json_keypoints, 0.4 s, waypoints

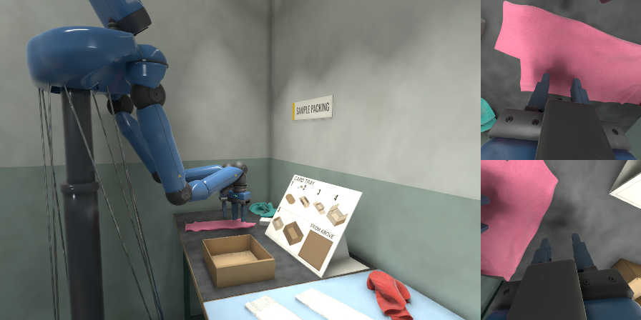R 496 -138 72, 0 0 -100, 29 -96 0, 40. L 529 1 51, 1 0 -100, -94 33 -1, 40. Base. Camera -213 -1199 462, 56 83 -10, 83 -56 -1
{"right": {"points": [495.8, -138.5, 191.9, 486.9, -109.8, 72.0, 504.3, -167.0, 71.9]}, "left": {"points": [528.3, 1.5, 171.2, 501.1, 11.2, 50.9, 557.3, -8.4, 51.4]}, "base": [0.0, 0.0, 0.000]}

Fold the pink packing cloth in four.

{"right": {"points": [508.6, -118.8, 191.6, 504.7, -88.5, 71.7, 511.4, -148.0, 71.5]}, "left": {"points": [475.0, 62.3, 185.7, 445.6, 59.0, 65.6, 504.8, 66.0, 65.7]}, "base": [0.0, 0.1, 0.000]}
